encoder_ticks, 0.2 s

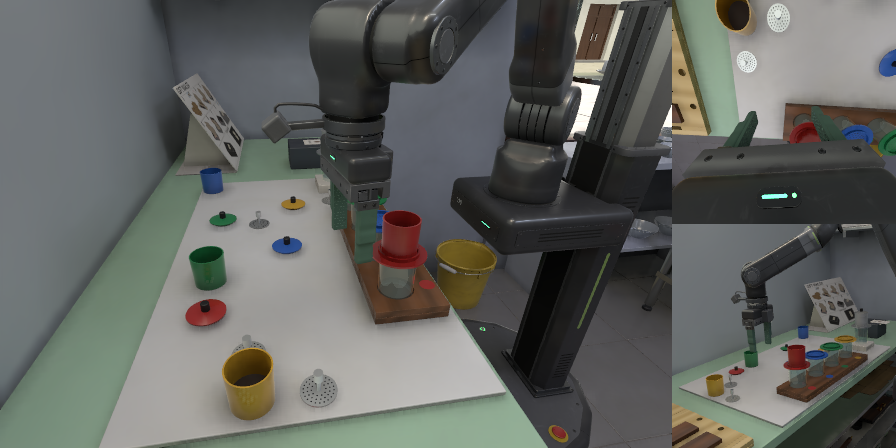R joints -40 44 73 0 64 31, 531 309 177, 0 -1 -100, 16 -99 1, 78. Torso joints 481. Base. Camera 620 716 409, -15 -87 -46, -99 16 1
1593,2544,2880,2045,2773,2400,78,481,0,0,2048

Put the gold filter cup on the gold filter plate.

1600,2620,2770,2047,2800,2421,78,481,0,0,2048
